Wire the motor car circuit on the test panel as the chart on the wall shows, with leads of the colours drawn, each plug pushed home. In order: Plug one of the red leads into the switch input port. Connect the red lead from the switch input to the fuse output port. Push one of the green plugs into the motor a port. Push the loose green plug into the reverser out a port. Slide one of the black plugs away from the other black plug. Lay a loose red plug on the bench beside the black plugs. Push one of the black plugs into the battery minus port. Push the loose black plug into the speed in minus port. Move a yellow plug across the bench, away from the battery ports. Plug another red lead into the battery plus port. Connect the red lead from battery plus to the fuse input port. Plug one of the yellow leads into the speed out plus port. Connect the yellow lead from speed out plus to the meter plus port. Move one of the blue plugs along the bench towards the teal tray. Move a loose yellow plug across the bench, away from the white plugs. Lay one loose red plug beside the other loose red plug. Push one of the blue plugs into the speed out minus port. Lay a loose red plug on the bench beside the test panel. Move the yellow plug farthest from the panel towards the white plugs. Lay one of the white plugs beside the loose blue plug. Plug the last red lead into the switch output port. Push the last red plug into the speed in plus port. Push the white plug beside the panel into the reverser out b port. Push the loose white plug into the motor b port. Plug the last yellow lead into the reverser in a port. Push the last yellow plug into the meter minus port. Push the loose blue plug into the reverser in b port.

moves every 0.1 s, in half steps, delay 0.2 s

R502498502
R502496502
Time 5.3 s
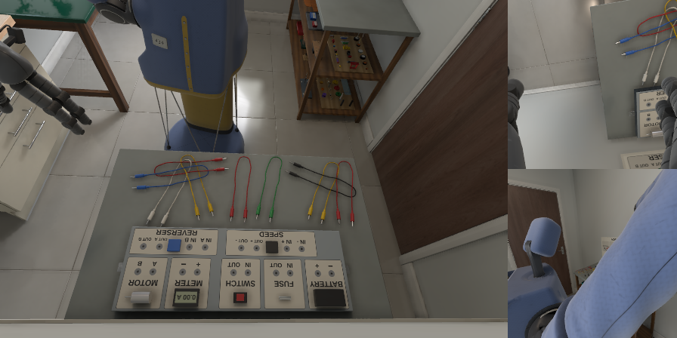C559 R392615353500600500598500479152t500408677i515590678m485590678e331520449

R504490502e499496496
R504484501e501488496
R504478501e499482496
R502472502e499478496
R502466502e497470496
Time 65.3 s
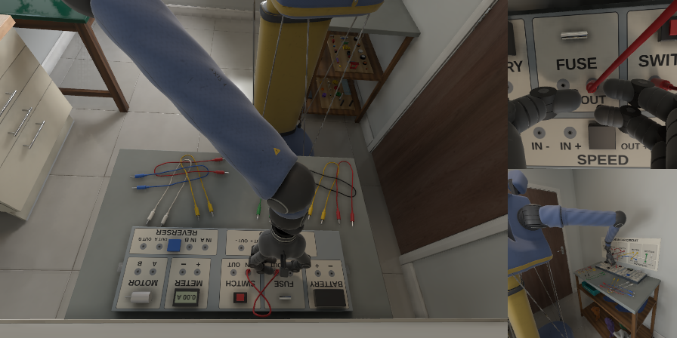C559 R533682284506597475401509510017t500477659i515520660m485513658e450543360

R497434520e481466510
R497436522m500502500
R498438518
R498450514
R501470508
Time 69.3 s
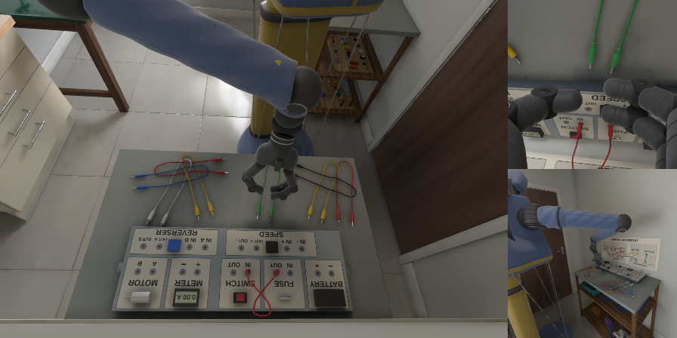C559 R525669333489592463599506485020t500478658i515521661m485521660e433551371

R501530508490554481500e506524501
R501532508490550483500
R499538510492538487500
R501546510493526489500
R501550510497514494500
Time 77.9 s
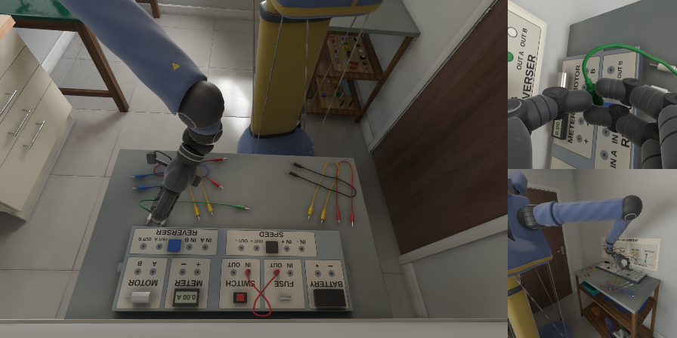C559 R452658308453569445492558581000t500488659i515512661m485501657e409534393

R459512428518470533500e505518495
R461532443511478522500
R468552466503490510500t500508496i500487493
R478556485e498538504
R492554497e499540504
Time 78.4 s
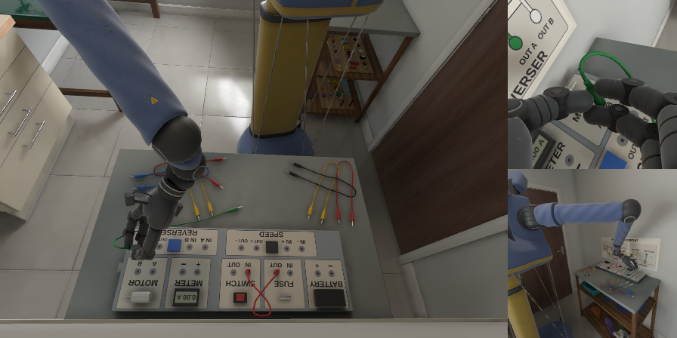C559 R441664289448564444457538582000t500489659i515511660m485501657e411537390

R499536504e500526502
R504512502e500510500
Rt500507496i500488493
Rt500504498i500491495m500501501
Rt500503499m500502501
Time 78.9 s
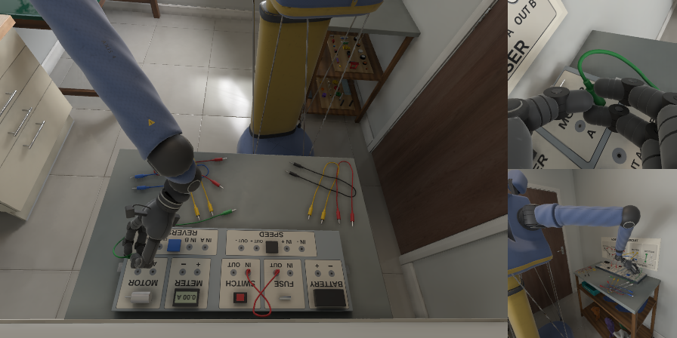C559 R438674288448564443457538582000t500489659i515511661m485501657e412544390

hold
Rt500504498
Rt500505497i500490494m500499500
Rt500506497
hold
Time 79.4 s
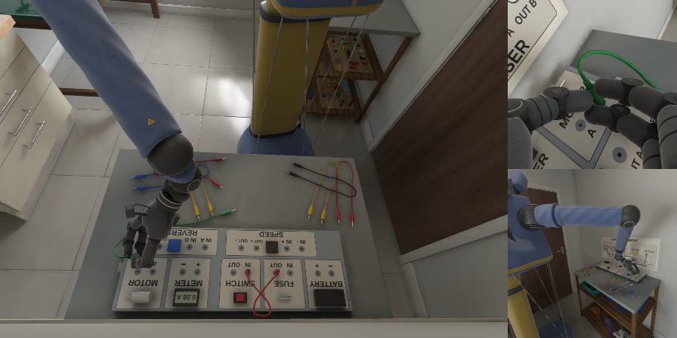C559 R438674288448564443457538582000t500489659i515511661m485503658e412544390

R504496502i500489493
R513500490
R528504473
R537508464
R535510464
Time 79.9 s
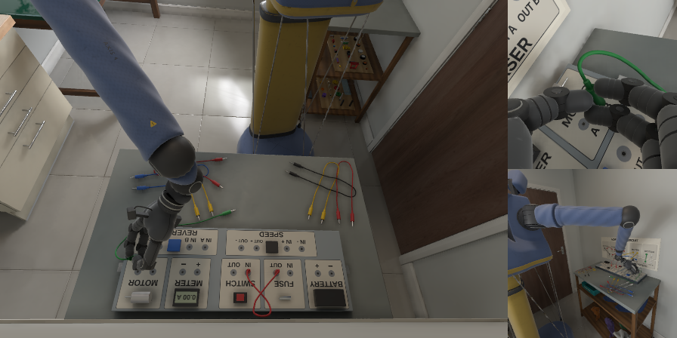C559 R440675286449564443457538582000t500489659i515511661m485502658e413544389

R525514475
R515518490
R506514499
hold
hold
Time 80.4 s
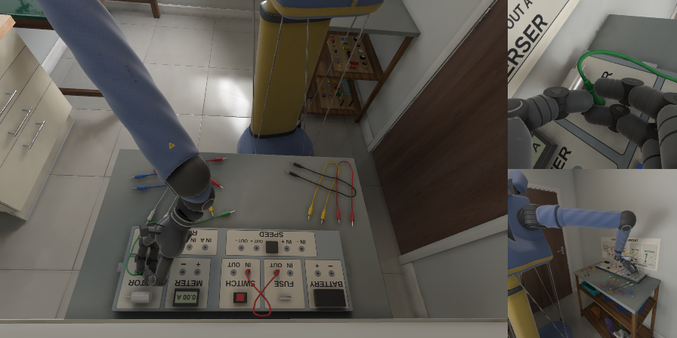C559 R447680278448564443457538582000t500489659i515511661m485502658e422549381

hold
R504500502
R504504502
R502506502
R500504502
R502502502
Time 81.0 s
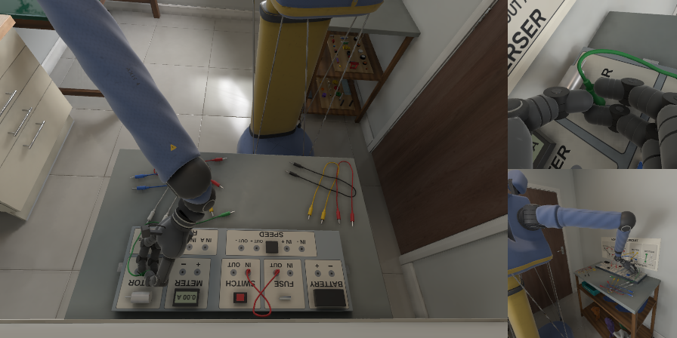C559 R447681278448564443457538582000t500489659i515511661m485502658e422549380

R502500502
R500500502
R500500500
R502502500t500505498
R502502500
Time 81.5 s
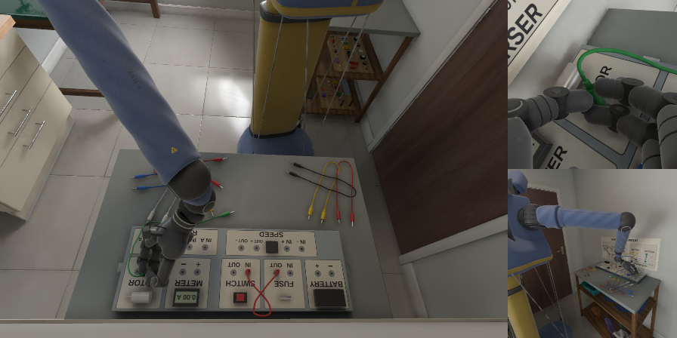C559 R447683278448564443457538582000t500489659i515511661m485502658e423550380

R502496502t500506497i500489492
Ri500488492m500499500
hold
hold
hold
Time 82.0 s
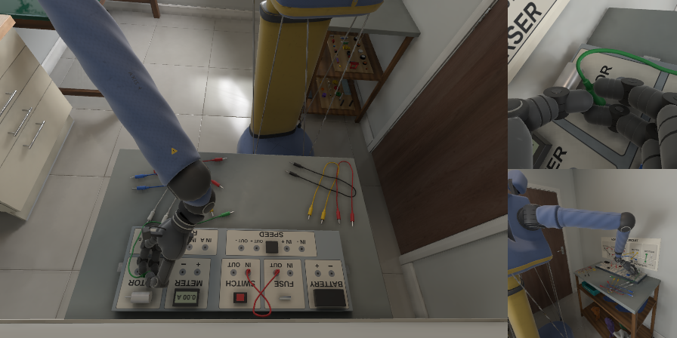C559 R447683278448564443457538582000t500489659i515510661m485502658e423551380

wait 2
R501498504
R501500504500500498500
R501500506507500495500i500489492
R503498508513498492500t500507497i500488492m500498499
R505498509516496488500t500508496i500487491
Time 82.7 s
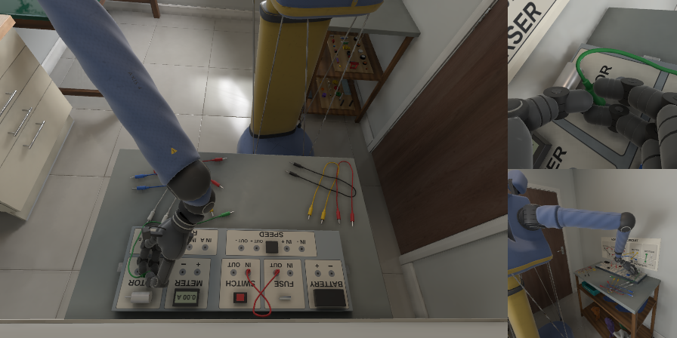C559 R447683278449564443457538582000t500489659i515510661m485502657e423550380

R507498511516496488500m500497498
R508498513518496488500
R509498511520496488500
R509500511518496486500
R508500513518496486500
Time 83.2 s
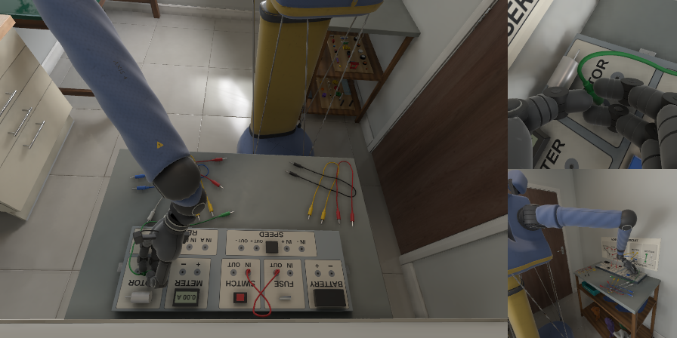C559 R447683279457576451458531585000t500488659i515510661m485501657e420547382

R508498513520496488500
R511498511518496488500
R509500509513498490500
hold
hold
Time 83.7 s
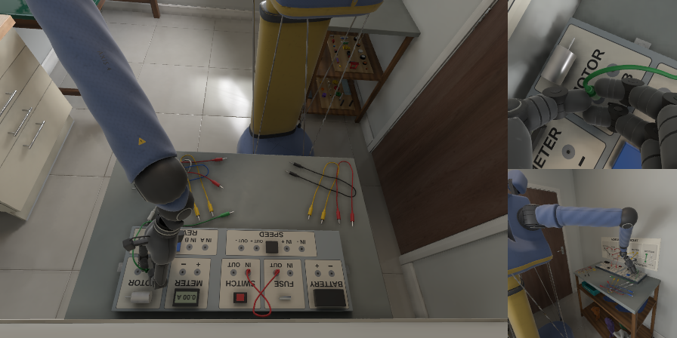C559 R448683281467587463457522588000t500488660i515511661m485501657e418545383

R508500503
R508502503502500498500t500514493i500482488m500495497
R508508503506498497500t500517490i500480486m500493495
R506512503509498493500m500493495
R505514505513496490500m500493495
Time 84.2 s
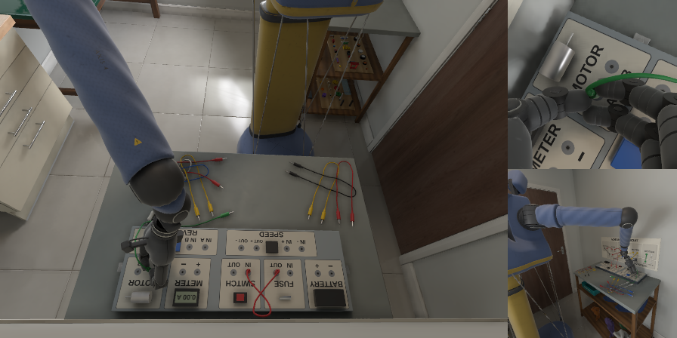C559 R449683281469588465458520588000t500488660i515511661m485501657e419545383

R503514504518494488500
R505516507518494486500
R505520507518494486500
R503520506513496490500
R505516507509498493500t500518488i500483492
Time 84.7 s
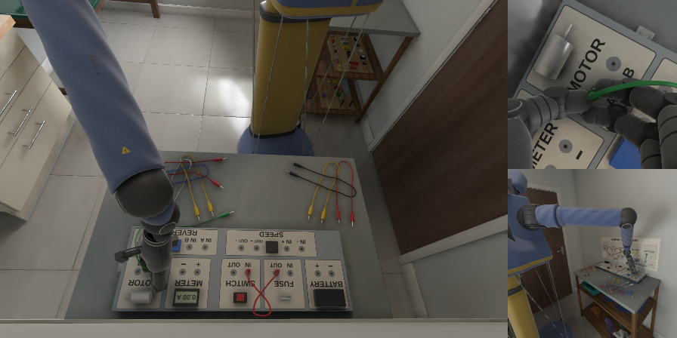C559 R449686281477594475456513589000t500489659i515511660m485500657e420545381

hold
hold
R505512509t500513492i500486494m500495497
R505506509t500504498i500495499m500498499
R505500509t500499500i500500501m500501500
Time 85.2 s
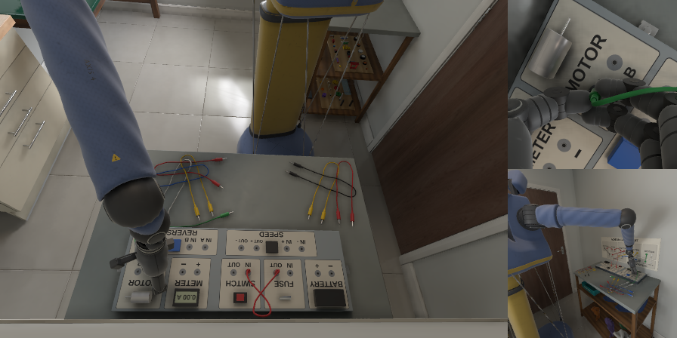C559 R449687281482596480455510589000t500489658i515512659m485500656e422546380

R505492509t500498500i500502500m500502500
R507478507t500497500i500503500m500504500
R507462507t500496500i500504499m500505500
R507452509t500488501i500512499m500519502
R509448511t500482500i500519499m500522502
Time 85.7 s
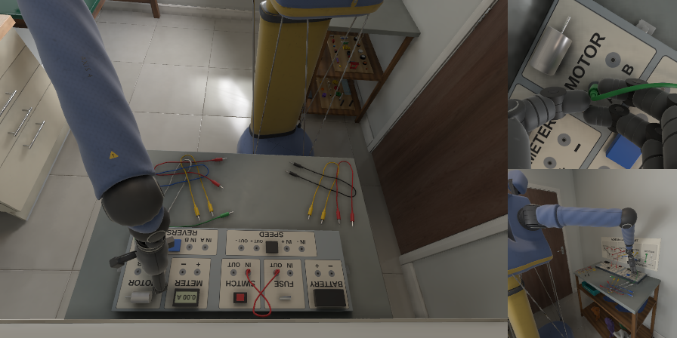C559 R450684282483597481454509588001t500486658i515515661m485502656e421545381

R510442513t500481502i500519504m500527504e491476507
R514436514i500510502e491472507
R514434516t500494501e493476505
R514436516e491480509
R514440514m500502501e491480507
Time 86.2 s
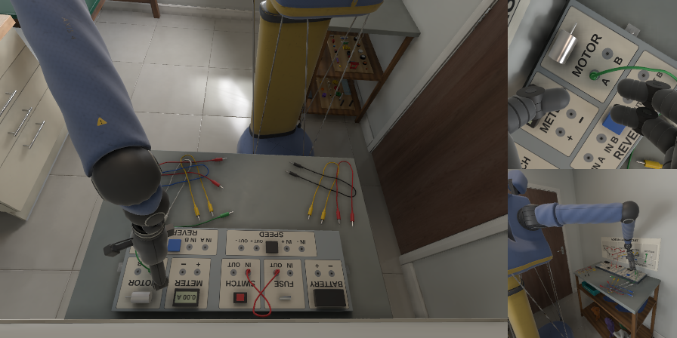C559 R452669284483597481454510588048t500464660i515535662m485532661e416538385

R513450512
R507470507
hold
R502498502
hold
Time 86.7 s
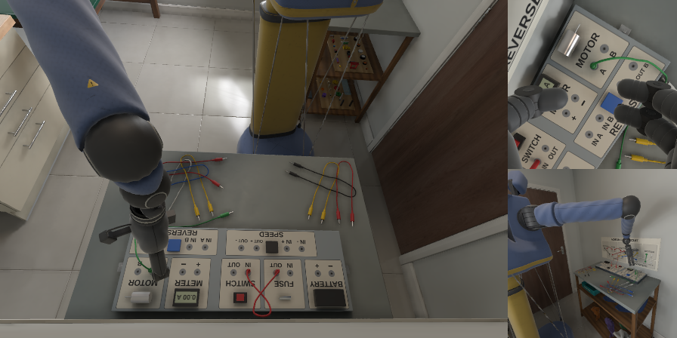C559 R455657287483597481454509588050t500463660i515535662m485535662e414532387

R505496507t500505498i500496498m500496498
R521494525500504500500t500513498i500489498m500488498
R537496543498510498500i500489499m500489499
R546496550497526494500t500506500i500493500m500493500
R548496551497542490500t500503500i500495500m500495500
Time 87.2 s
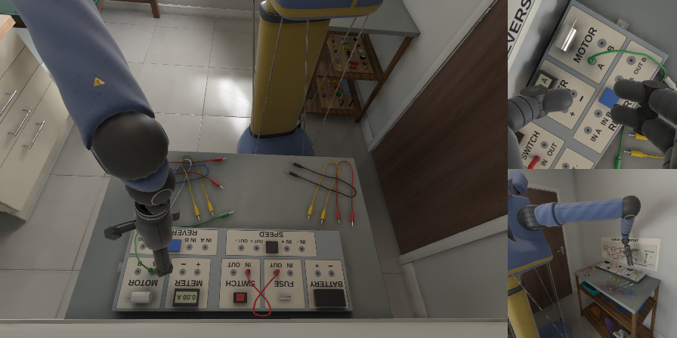C559 R457657290483597482456509589035t500471659i515528660m485528660e414532388

R548498549497552490500i500496500m500496500
R546500548497556490500e505508495
R544500546497556490500t500498500i500499500m500499500e505506495
R541498544497556490500t500501499i500498499m500497499e502506496
R539502543497556490500t500503500i500499500m500499500
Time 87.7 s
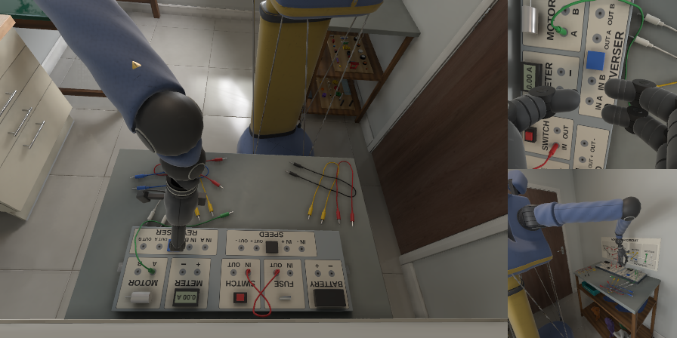C559 R470657304484598485500515599023t500476659i515521660m485521660e412534389

R539502541497556490500t500503499i500498499m500498499
R541508542499558492500t500502500i500501500m500501500
R539514543499558492500i500501500
R537522539499558492500
R532534536499558494500e511520489
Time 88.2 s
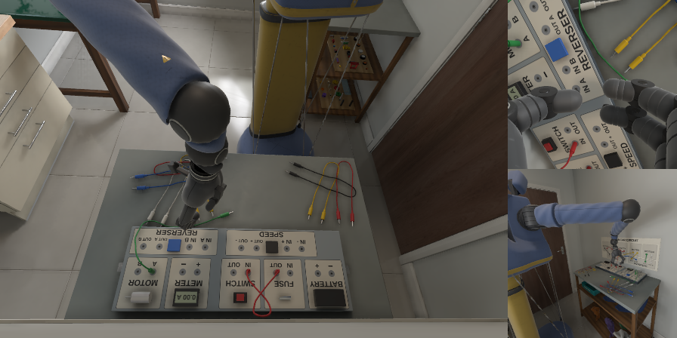C559 R479659314486599490548516586019t500478658i515520659m485519659e413537388

R525548527499556494500
R516556518499550494500
R512562516499538496500
R511562511498526498500
R505558509498514500500
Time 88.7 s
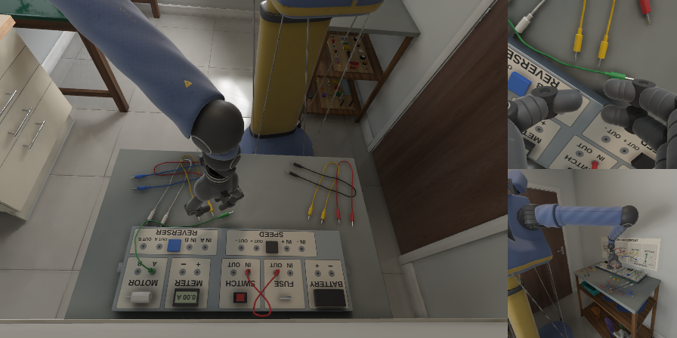C559 R487672322489599495588512546020t500478658i515521660m485520660e416543385

R503548504e509522495
R502524502e504508497
R502504502
R501496504
hold
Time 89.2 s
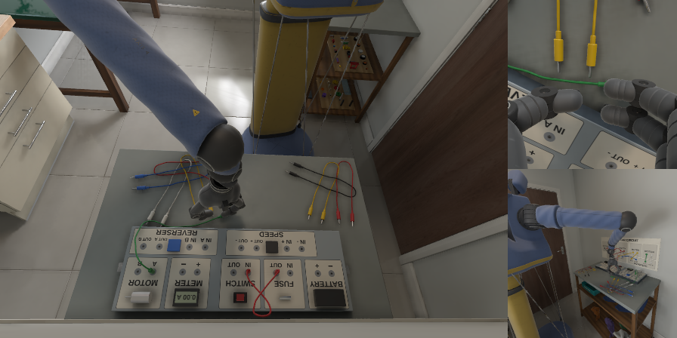C559 R488685323489599496592512538020t500478658i515521660m485520660e420550383

R502500502
R502512500
R502524502
R502530502
R502526500
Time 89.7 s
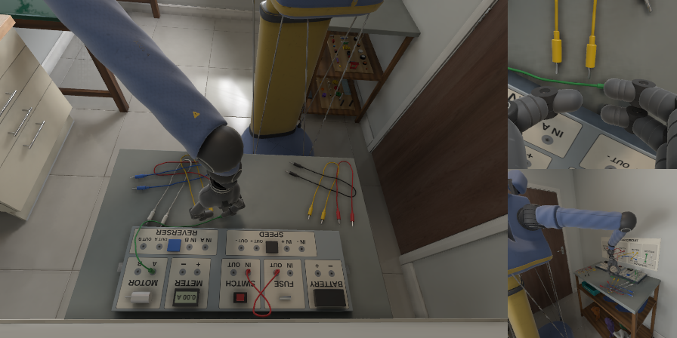C559 R488688323489599496592512538020t500478658i515521660m485520660e420550383

R502514502
R502502502
hold
hold
R502498502
